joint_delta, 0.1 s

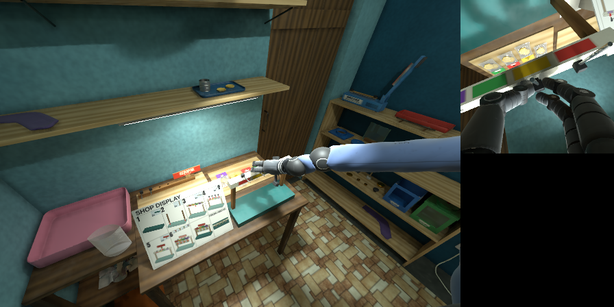R joints 95 69 -121 125 -14 -31 37, 771 -289 295, 72 32 -62, -8 92 38, 5, tips 0 -15 176, 15 18 178, -15 8 175. Torso joints 860. Base. Head -11 37. Camera 141 -25 909, 78 -14 -61, -18 -98 0

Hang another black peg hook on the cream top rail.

R505504503505491501505502t500499500i500502500m500502500 B500500500
